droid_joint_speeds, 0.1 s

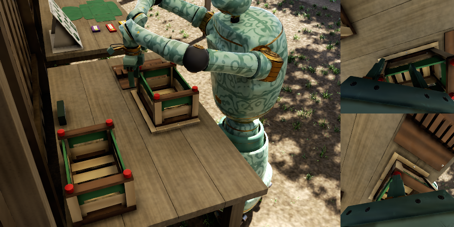R joints 131 39 -109 106 -101 100 -103, 500 -174 173, 2 0 -100, -71 -70 -1, 0. L joints 119 5 -93 65 144 -117 70, 569 5 196, -1 0 -100, -51 -86 0, 66. Torso joints 219. Base. Camera 837 1157 869, -28 -76 -59, -94 35 0

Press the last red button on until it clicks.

[0.39, -0.06, -0.17, -0.05, 0.30, 0.03, -0.10, 1.00, 0.02, 0.03, 0.00, 0.06, 0.01, 0.01, 0.03, 0.40, -0.003, 0.000, 0.000, 0.00]
